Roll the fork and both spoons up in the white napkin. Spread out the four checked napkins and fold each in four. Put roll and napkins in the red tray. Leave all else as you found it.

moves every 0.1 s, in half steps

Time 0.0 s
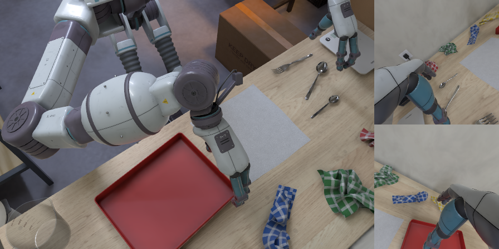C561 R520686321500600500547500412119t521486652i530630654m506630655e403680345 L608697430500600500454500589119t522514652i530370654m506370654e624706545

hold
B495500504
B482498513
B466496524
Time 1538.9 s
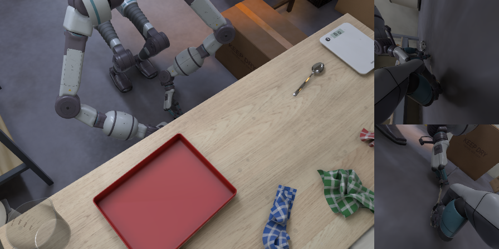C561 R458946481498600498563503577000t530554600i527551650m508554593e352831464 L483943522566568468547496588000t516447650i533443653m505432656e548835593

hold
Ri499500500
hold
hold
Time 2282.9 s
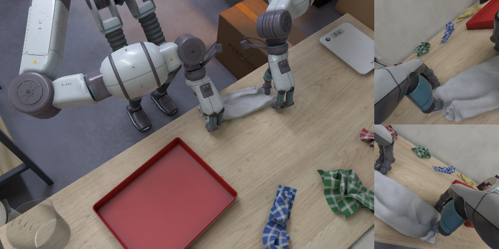C561 R515733387500600500542500409027t522534653i530582655m506581654e394688376 L570733408500600500456500590036t521473653i530417655m506416654e608667536

R500506500t500504500i500494500m500495500 Lt500494500i500505500m500504500
Rt500505500i500495500m500495500 Lt500494500i500505500m500504500
Rt500505500i500494500m500495500 Lt500494500i500505500m500504500
Rt500505500i500494500m500495500 Lt500493500i500505500m500504501
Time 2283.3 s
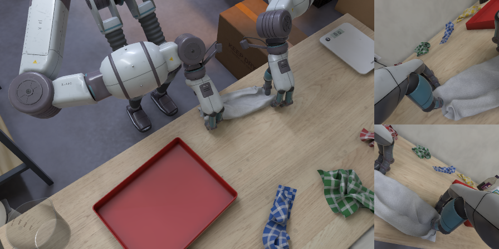C561 R515733387500600500542500409017t521537654i530575655m506574655e394688376 L570733408500600501456500590028t521470654i530423655m506421654e608667536

Rt500506500i500494500m500495500 Lt500493499i500505500m500504500
Rt500506500i500494500m500495500 Lt500492499i500506500m500505500
Rt500507500i500494500m500495500 L502506498t501492500i500506500m500506500
Rt500507500i500493500m500495500 Li500506500m500505500
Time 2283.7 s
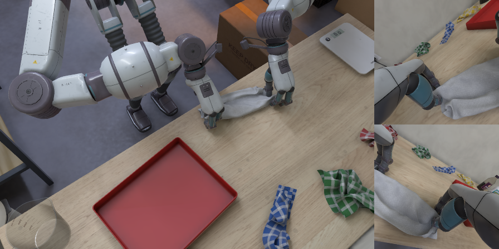C561 R515733387500600500542500409005t521542654i530568655m506568655e394688376 L570733408500600500456500590014t521462654i530429655m506427655e608667536

R500506498t500508499i500493499m500495500 Lt500495500i500507500m500505500
Rt500508499i500493499m500495500 Lt500493500i500507500m500505500
Rm500494500 Lt500492499i500507499m500505500
Rt501513496i500490497m500497498 Lt500491499i499506498m500506499
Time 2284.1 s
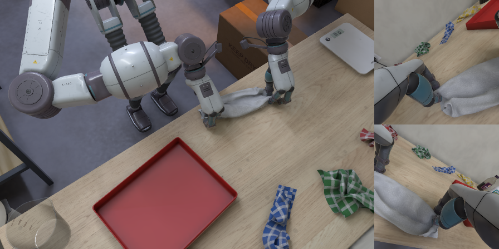C561 R515733387500600500542500409000t521545655i530564655m506563656e394688376 L570733408500600500456500590003t521458654i530436655m506433655e608667536

Rt503527490i499482492m501492495 Lt500491499m500506500
R500506498t504538483i498475488m501489493 Lm500505500
Rt504538483i497474488 Lt501487496i500508497m500503498
Lt503474490i499517493m501507495
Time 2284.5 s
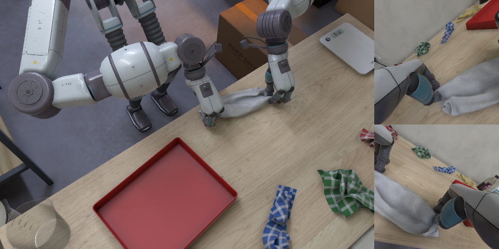C561 R515733387500600500542500409000t521548654i531564655m506560653e394688376 L570733408500600500456500590000t521456654i530436655m506436655e608667536

R502506498 Lt505463484i498525489m501511493
Lt505462484i498525489m501512494
hold
hold
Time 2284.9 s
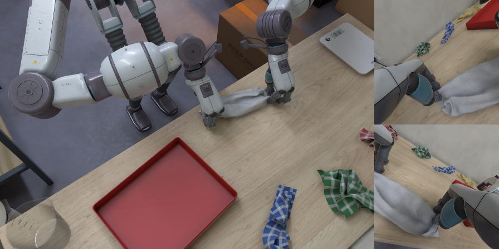C561 R515733387500600500542500409000t521548654i531564655m506559653e394688376 L570733408500600500456500590000t521456654i531438655m506438654e608667536

hold
hold
hold
hold
hold
hold
hold
hold
hold
hold
hold
R500504498
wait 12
L500504500
R500500500 L500502500
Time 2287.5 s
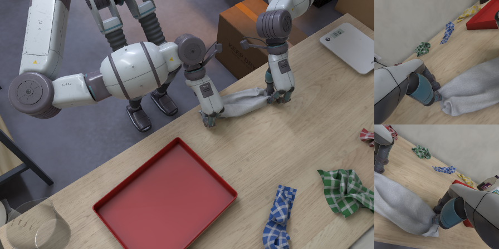C561 R515733387500600500542500409000t521548654i531564655m506559653e394688376 L570733408500600500456500590000t521456654i531438655m506438654e608667536

R502494500 L500496500
R502490500 L500492500
R500488500 L500488500
R500488500 L500486500
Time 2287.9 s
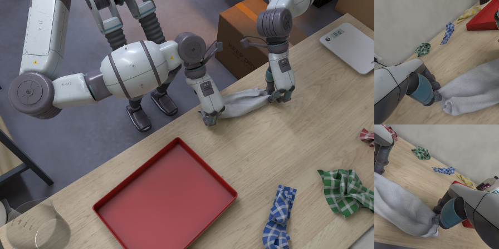C561 R515731387500600500542500409000t521548654i531564655m506559653e394688376 L570731408500600500456500590000t521456654i531438655m506438654e608667537

R500488500 L500486500
R500488500 L500488498
R500490500 L500492498
R500492500 L500494500
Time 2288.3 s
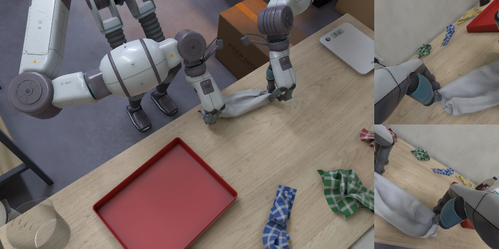C561 R515729387500600500542500409000t521548654i531564655m506559653e395687376 L570729407500600500456500590000t521456654i531438655m506439654e608666536

L500496500
L500498500
hold
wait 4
R500498500 L500498500
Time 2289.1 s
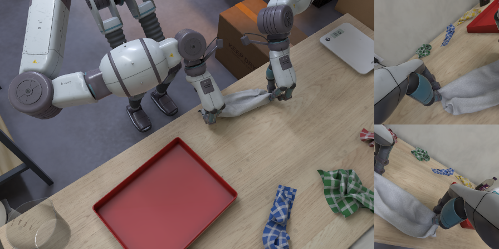C561 R515728387500600500542500409000t521548654i531564655m506559653e395687376 L570728407500600500456500590000t521456654i531438655m506439654e608665536

R500496500 L500494500
R500492500 L500490500
R500490500 L500488500
R500488500 L500488500
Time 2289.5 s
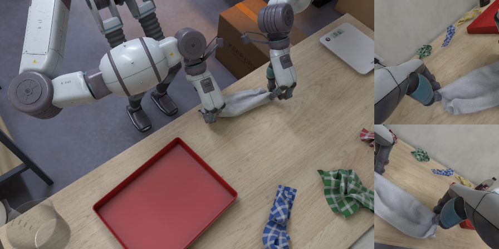C561 R515727387500600500542500409000t521548654i531564655m506559653e395686375 L570726407500600500456500590000t521456654i531438655m506439654e608665536

R500486500 L500488500500500502500
R500486500 L500486500
R500488500 L500486500
R500488500 L500486500
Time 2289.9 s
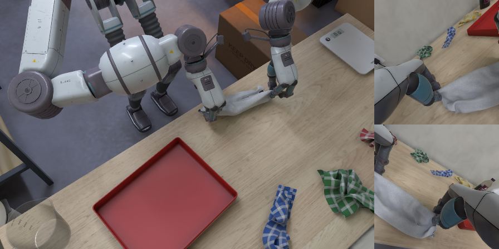C561 R516724386500600500542500409000t521548654i531564655m506559653e395685375 L570724407500600500456500590000t521456654i531438655m506439654e609664537

R500488500 L500488500
R500490500 L500490500
R500494500 L500494502
hold
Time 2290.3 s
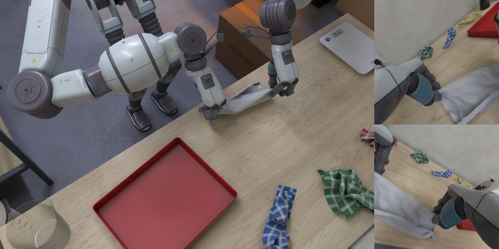C561 R516722387500600500542500409000t521548654i531564655m506559653e396684375 L570722407500600500456500590000t521456654i531438655m506439654e609663537

hold
hold
hold
hold
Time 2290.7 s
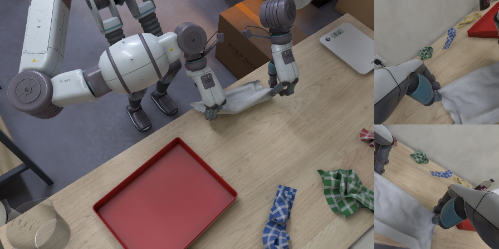C561 R516722386500600500542500409000t521548654i531564655m506559653e396684375 L570722408500600500456500590000t521456654i531438655m506439654e609663537

hold
hold
hold
hold
